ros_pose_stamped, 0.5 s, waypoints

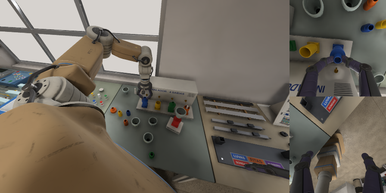R 336 -197 236, -10 3 -100, -27 -96 0, 126, tips 0 -74 146, 0 74 147. L 396 415 110, 0 0 -100, -68 74 0, 15, tips 0 16 144, 0 -15 144. Base. Head 48 45. Camera 72 61 614, 47 52 -71, 74 -67 0
right_pose: {position: {x: 0.3362, y: -0.1967, z: 0.2360}, orientation: {x: -0.990, y: 0.134, z: 0.049, w: 0.006}}
right_gripper: {position: 0.1261}
right_thumb: {thumb_x: 0.0000, thumb_y: -0.0745, thumb_z: 0.1461}
right_index: {index_x: 0.0000, index_y: 0.0737, index_z: 0.1467}
left_pose: {position: {x: 0.3956, y: 0.4147, z: 0.1095}, orientation: {x: -0.363, y: 0.932, z: 0.001, w: 0.000}}
left_gripper: {position: 0.0145}
left_thumb: {thumb_x: 0.0000, thumb_y: 0.0157, thumb_z: 0.1442}
left_index: {index_x: 0.0000, index_y: -0.0154, index_z: 0.1443}
base: {forward: 0.0000, left: 0.0000, turn_left: 0.000}
head: {pan: 0.830, tilt: 0.794}

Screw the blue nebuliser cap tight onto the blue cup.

right_pose: {position: {x: 0.3366, y: -0.1966, z: 0.2359}, orientation: {x: -0.990, y: 0.134, z: 0.050, w: 0.006}}
right_thumb: {thumb_x: 0.0000, thumb_y: -0.0744, thumb_z: 0.1461}
right_index: {index_x: 0.0000, index_y: 0.0736, index_z: 0.1468}
left_pose: {position: {x: 0.3953, y: 0.4147, z: 0.1078}, orientation: {x: 0.148, y: 0.989, z: 0.000, w: 0.000}}
left_gripper: {position: 0.0006}
left_thumb: {thumb_x: 0.0000, thumb_y: -0.0127, thumb_z: 0.1286}
left_index: {index_x: 0.0000, index_y: 0.0254, index_z: 0.1183}
